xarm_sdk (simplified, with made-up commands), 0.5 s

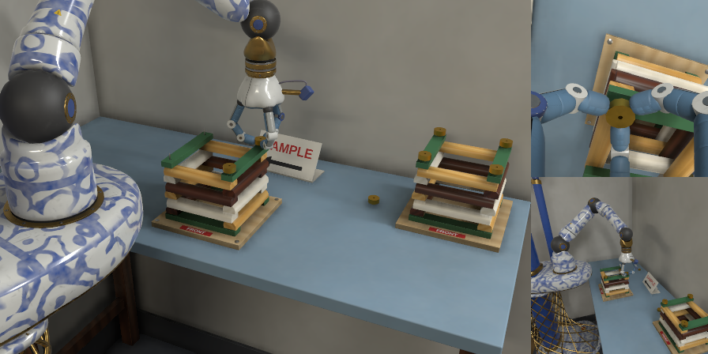R 468 -114 947, 0 0 -100, -100 2 0, 21, tips 0 -18 132, 16 9 132, -16 10 132. Base. Camera -430 -826 1463, 70 55 -46, 61 -79 0
arm.set_servo_cartesian([467.9, -114.4, 946.9, -179.9, 0.2, -91.0])
arm.set_gripper_position(127)
arm.move_thumb(0.0, -18.4, 131.6)
arm.move_index(16.3, 8.9, 131.8)
arm.move_middle(-15.9, 9.8, 132.0)
base.move(0.0, 0.0, 0.0)

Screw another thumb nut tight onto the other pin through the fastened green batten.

arm.set_servo_cartesian([467.2, -113.6, 948.1, -179.9, 0.2, -35.6])
arm.set_gripper_position(155)
arm.move_thumb(0.0, -20.9, 131.6)
arm.move_index(17.8, 10.2, 131.8)
arm.move_middle(-17.9, 10.2, 132.0)
base.move(0.0, -0.1, 0.0)
